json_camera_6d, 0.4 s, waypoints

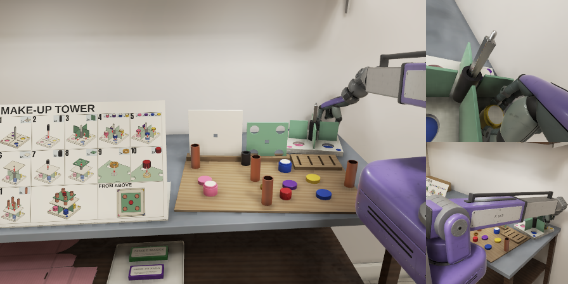R 416 -51 1360, -7 94 33, -68 -29 68, 33, tips 15 21 122, 24 69 123, 6 68 122, -8 29 64, -17 31 57. Base. Camera 538, -1 -92 -39
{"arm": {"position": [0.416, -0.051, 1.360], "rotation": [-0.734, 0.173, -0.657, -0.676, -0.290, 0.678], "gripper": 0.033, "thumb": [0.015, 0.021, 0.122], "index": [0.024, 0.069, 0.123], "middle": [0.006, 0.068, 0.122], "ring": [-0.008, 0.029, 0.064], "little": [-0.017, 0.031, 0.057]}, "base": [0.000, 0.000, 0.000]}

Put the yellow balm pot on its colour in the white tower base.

{"arm": {"position": [0.417, -0.041, 1.364], "rotation": [-0.734, 0.173, -0.657, -0.676, -0.290, 0.678], "gripper": 0.018, "thumb": [0.016, 0.039, 0.117], "index": [0.023, 0.059, 0.121], "middle": [0.006, 0.060, 0.120], "ring": [-0.008, 0.029, 0.062], "little": [-0.016, 0.030, 0.058]}, "base": [0.000, 0.000, 0.000]}
